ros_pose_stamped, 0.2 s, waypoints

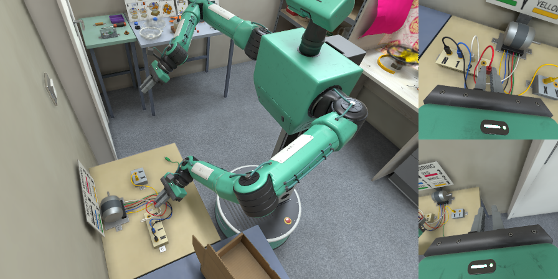R 581 -343 319, 76 -1 -64, -1 -100 1, 16. L 679 76 79, 78 10 -62, 13 -99 0, 10. Base. Camera 750 586 1034, -32 -58 -75, -90 43 5
right_pose: {position: {x: 0.5811, y: -0.3430, z: 0.3192}, orientation: {x: 0.907, y: -0.001, z: 0.421, w: 0.004}}
right_gripper: {position: 0.0159}
left_pose: {position: {x: 0.6793, y: 0.0759, z: 0.0794}, orientation: {x: -0.898, y: -0.056, z: -0.436, w: 0.029}}
left_gripper: {position: 0.0099}
base: {forward: 0.0000, left: 0.0000, turn_left: 0.000}

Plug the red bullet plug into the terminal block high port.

right_pose: {position: {x: 0.5811, y: -0.3429, z: 0.3192}, orientation: {x: 0.907, y: -0.001, z: 0.421, w: 0.004}}
left_pose: {position: {x: 0.7017, y: 0.0860, z: 0.0753}, orientation: {x: -0.898, y: -0.056, z: -0.436, w: 0.028}}
left_gripper: {position: 0.0000}
base: {forward: 0.0001, left: 0.0000, turn_left: 0.000}
